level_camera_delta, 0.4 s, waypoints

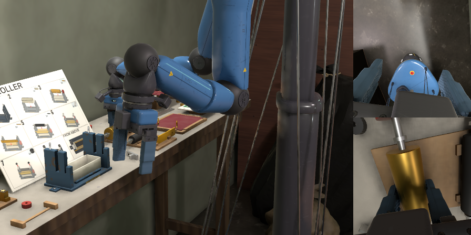R -211 589 1944, 0 100 0, 88 -1 -47, 44. L -100 429 1162, -11 99 -8, -62 0 79, 94. Camera 624, 0 27 96, 100 0 0

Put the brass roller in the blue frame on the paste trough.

R490440470501499501490 L501499499
